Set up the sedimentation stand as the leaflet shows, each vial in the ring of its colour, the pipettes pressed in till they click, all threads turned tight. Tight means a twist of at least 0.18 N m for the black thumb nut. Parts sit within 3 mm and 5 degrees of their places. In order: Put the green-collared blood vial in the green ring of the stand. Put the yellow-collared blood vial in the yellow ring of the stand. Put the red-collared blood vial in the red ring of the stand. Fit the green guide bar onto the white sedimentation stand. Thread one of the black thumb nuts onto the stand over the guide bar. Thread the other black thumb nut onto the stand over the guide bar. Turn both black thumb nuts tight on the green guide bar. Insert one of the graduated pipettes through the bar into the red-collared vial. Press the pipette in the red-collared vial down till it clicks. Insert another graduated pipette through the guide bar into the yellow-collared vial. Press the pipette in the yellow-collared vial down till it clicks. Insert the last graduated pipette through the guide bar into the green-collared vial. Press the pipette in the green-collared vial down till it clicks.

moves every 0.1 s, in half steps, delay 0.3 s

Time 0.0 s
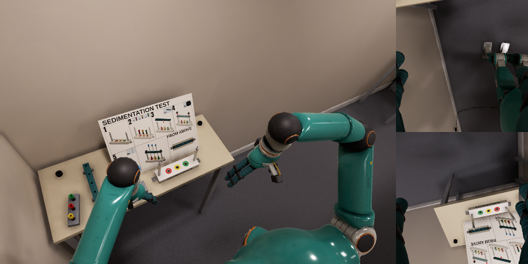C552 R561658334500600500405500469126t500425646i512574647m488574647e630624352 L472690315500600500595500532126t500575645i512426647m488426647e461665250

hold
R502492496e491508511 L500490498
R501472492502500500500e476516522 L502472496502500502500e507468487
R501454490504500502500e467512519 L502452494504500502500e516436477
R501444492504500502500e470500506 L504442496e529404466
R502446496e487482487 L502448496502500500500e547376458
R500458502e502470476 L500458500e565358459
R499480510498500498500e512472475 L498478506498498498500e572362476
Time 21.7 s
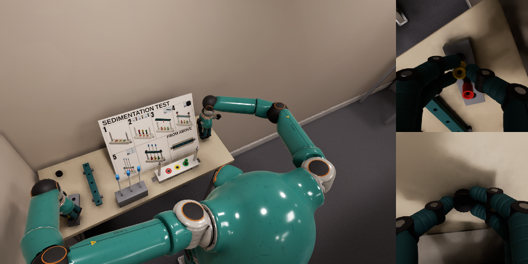C552 R539754442500600500541500409017t500483645i512516646m488517646e611683424 L410740324500600501400500510006t500512645i512491646m488487646e446649266

L522390528500510500500t500493498m500507498e507502489
L542416553500512500500t500492497i500505498m500508497
Ri500492497m500492497 L560444573500514498500
L571466589500514498500i500506498
L576484596498514500500m500508497
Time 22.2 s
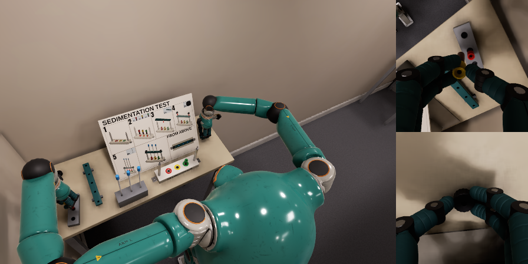C552 R540754442501600500541500409017t500483645i512517646m488517647e611683424 L415714330499600501402499518005t500511645i512491646m488487646e448647263

L578490596500516500500
L582490596500518500500t500493498i500504499m500507498
L587492587500518498500t500495498i500503499m500506498
L593492581500518498500e483502584
L598490572500518500500e489494583
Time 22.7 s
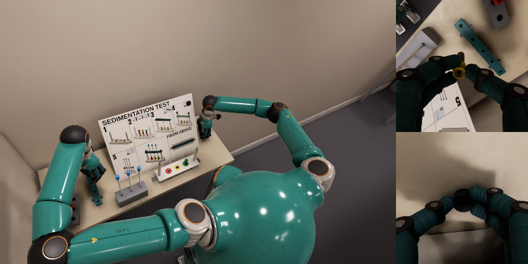C552 R539754442501600500541500409017t500483645i512516646m488517647e611683424 L435708355499600500405499532005t500512645i512491646m488488646e441648280

L605490564500518500500i500503499
L613492553500518498500
L614490545500518498500
L617490535500518500500
L620490527502516500500e517486583
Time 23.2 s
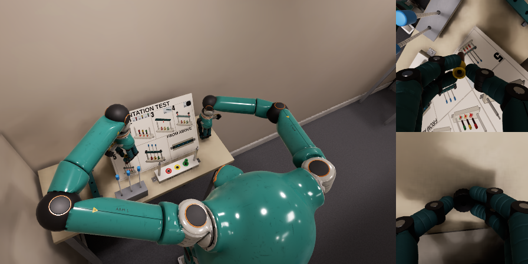C552 R540754442501600500541500409017t500483645i512516646m488517647e611683423 L463705374499600500412499548006t500512645i512491646m488487646e438648303

L622492522502516500500e525482586
L622496520500516498500e531486594
L612510519500516498500e535494591
L598538516500514500500
L569570513500512500500
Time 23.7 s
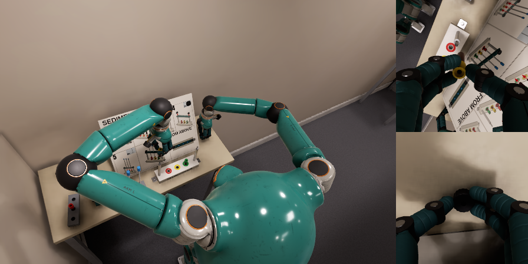C552 R539754442500600500541500409017t500483645i512516646m488517647e611683424 L495703381499600501421499561006t500512645i512491646m488487646e443645326

L541598509500510498500
L518614505500510498500t500493497m500507497
L504610502500510500500i500504498m500508497
L500588498t500492497i500505498m500509497
L500556498502504500500
